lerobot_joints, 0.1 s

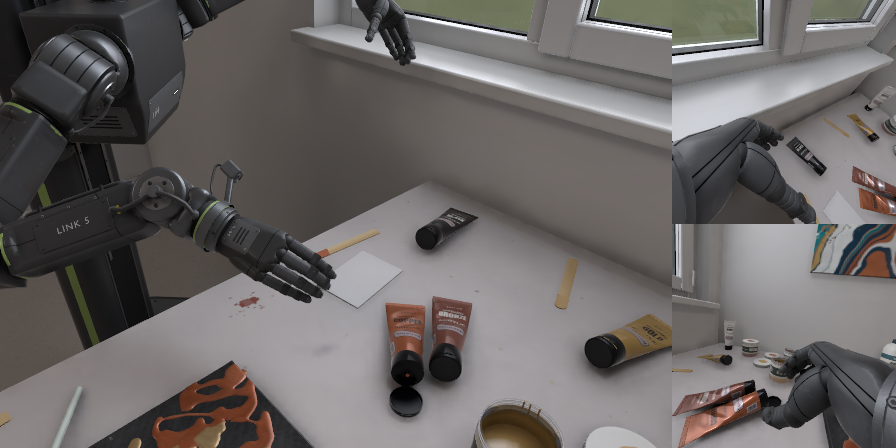R joints -36 52 38 132 19 -49 84, 448 -448 147, 69 15 -71, 57 -72 40, 48, tips 13 11 105, 18 70 106, 3 72 105, -10 71 102, -23 73 92. L joints 114 30 -93 97 89 -67 122, 556 -8 320, 5 -73 -68, -79 -44 42, 81, tips 13 10 103, 18 -89 104, 3 -89 105, -11 -90 102, -24 -88 86. Torso joints 603. Camera 496 -939 536, -3 84 -54, 100 4 1
{"right_j1.pos": -36.0, "right_j2.pos": 51.6, "right_j3.pos": 37.6, "right_j4.pos": 132.5, "right_j5.pos": 18.8, "right_j6.pos": -48.8, "right_j7.pos": 83.7, "right_grip.pos": 59, "right_thumb_x.pos": 12.9, "right_thumb_y.pos": 10.8, "right_thumb_z.pos": 104.8, "right_index_x.pos": 17.6, "right_index_y.pos": 70.4, "right_index_z.pos": 105.6, "right_middle_x.pos": 3.4, "right_middle_y.pos": 71.8, "right_middle_z.pos": 105.4, "right_ring_x.pos": -10.5, "right_ring_y.pos": 71.0, "right_ring_z.pos": 102.2, "right_little_x.pos": -22.7, "right_little_y.pos": 72.6, "right_little_z.pos": 91.5, "left_j1.pos": 114.2, "left_j2.pos": 30.5, "left_j3.pos": -92.6, "left_j4.pos": 97.0, "left_j5.pos": 89.3, "left_j6.pos": -66.8, "left_j7.pos": 121.9, "left_grip.pos": 100, "left_thumb_x.pos": 12.6, "left_thumb_y.pos": 10.3, "left_thumb_z.pos": 103.3, "left_index_x.pos": 17.8, "left_index_y.pos": -89.0, "left_index_z.pos": 104.3, "left_middle_x.pos": 3.3, "left_middle_y.pos": -89.5, "left_middle_z.pos": 105.3, "left_ring_x.pos": -10.6, "left_ring_y.pos": -90.1, "left_ring_z.pos": 102.1, "left_little_x.pos": -23.7, "left_little_y.pos": -87.9, "left_little_z.pos": 85.7, "t1.pos": 602.5}

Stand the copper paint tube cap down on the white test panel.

{"right_j1.pos": -12.4, "right_j2.pos": 57.8, "right_j3.pos": 7.2, "right_j4.pos": 120.7, "right_j5.pos": -5.7, "right_j6.pos": -50.3, "right_j7.pos": 83.8, "right_grip.pos": 45, "right_thumb_x.pos": 12.9, "right_thumb_y.pos": 8.8, "right_thumb_z.pos": 104.8, "right_index_x.pos": 17.6, "right_index_y.pos": 70.4, "right_index_z.pos": 104.6, "right_middle_x.pos": 3.4, "right_middle_y.pos": 69.8, "right_middle_z.pos": 105.4, "right_ring_x.pos": -10.5, "right_ring_y.pos": 70.6, "right_ring_z.pos": 102.3, "right_little_x.pos": -22.6, "right_little_y.pos": 72.3, "right_little_z.pos": 91.6, "left_j1.pos": 114.2, "left_j2.pos": 30.5, "left_j3.pos": -92.6, "left_j4.pos": 97.0, "left_j5.pos": 89.3, "left_j6.pos": -66.7, "left_j7.pos": 121.9, "left_grip.pos": 100, "left_thumb_x.pos": 12.6, "left_thumb_y.pos": 10.3, "left_thumb_z.pos": 103.3, "left_index_x.pos": 17.8, "left_index_y.pos": -89.0, "left_index_z.pos": 104.3, "left_middle_x.pos": 3.3, "left_middle_y.pos": -89.5, "left_middle_z.pos": 105.3, "left_ring_x.pos": -10.6, "left_ring_y.pos": -90.1, "left_ring_z.pos": 102.1, "left_little_x.pos": -23.7, "left_little_y.pos": -87.9, "left_little_z.pos": 85.7, "t1.pos": 602.7}
